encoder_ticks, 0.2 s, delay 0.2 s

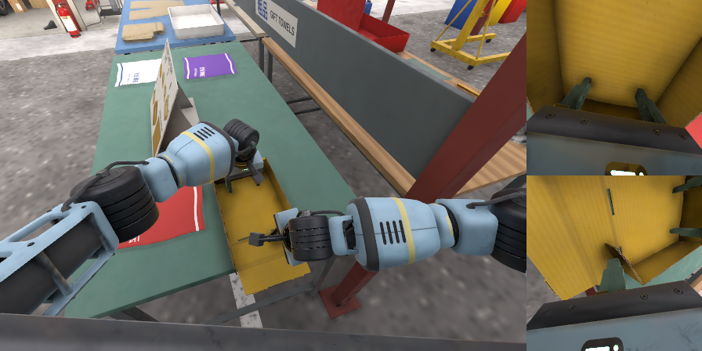R joints 85 25 -103 113 33 -70 -11, 434 -29 841, 47 18 -86, 80 32 50, 0. L joints 84 3 -78 40 -118 77 59, 616 89 815, 8 3 -100, -37 93 0, 79. Torso joints 477. Base. Camera 140 4 1396, 67 3 -75, 5 -100 0
3021,2333,875,3329,2422,1248,1927,0,2998,2080,1165,2501,709,2921,2722,79,477,0,0,2048

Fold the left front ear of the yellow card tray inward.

3035,2290,893,3233,2465,1290,1882,0,2993,2069,1162,2476,705,2905,2715,80,476,0,0,2048
